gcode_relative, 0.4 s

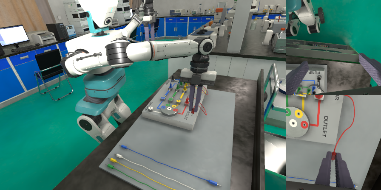R 594 -211 142, -2 -17 -99, 98 -17 1, 11. L 261 320 305, 0 0 -100, 0 100 0, 128. Base. Camera 583 -778 558, -31 79 -52, 95 31 -8

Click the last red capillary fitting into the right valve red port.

T1 G91 G1 X-23.6 Y14.9 Z0.3 A17.1 B-3.5 C-29.0 S0.0
